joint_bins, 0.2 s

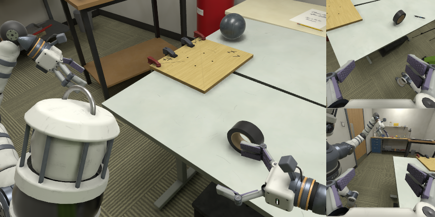R joints 147 61 73 88 0 -73 98, 434 -143 980, -13 98 -16, 99 14 3, 120. L joints 12 105 -113 83 123 101 -10, 398 393 1033, 48 -41 -77, -53 -84 11, 120. Torso joints 295. Camera 69 -331 1501, 52 56 -64, 68 -73 -8

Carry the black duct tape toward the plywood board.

131 111 121 111 114 138 130 178 128 128 128 128 128 128 128 255 128
